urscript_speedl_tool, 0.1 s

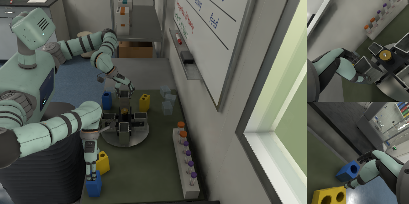R -186 667 463, 0 100 1, 3 1 -100, 72, tips 13 -3 104, 18 82 105, 4 82 105. L -118 611 850, 0 100 0, -100 0 -7, 41, tips 13 -12 104, 18 -65 105, 3 -65 105. Base. Camera 801, 2 61 79, 100 -4 0

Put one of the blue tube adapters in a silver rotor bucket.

speedl(in_tool([-0.023, 0.058, 0.010, 0.00, 0.00, 0.00]), a=5) # right
rq_move(27) # right
set_thumb([0.000, 0.000, 0.000]) # right
set_index([0.000, 0.000, 0.000]) # right
set_middle([0.000, 0.000, 0.000]) # right
speedl(in_tool([0.000, 0.000, 0.000, 0.00, 0.00, 0.00]), a=5) # left
rq_move(174) # left
set_thumb([0.000, 0.000, 0.000]) # left
set_index([0.000, 0.000, 0.000]) # left
set_middle([0.000, 0.000, 0.000]) # left
set_base([0.000, 0.000, 0.00])
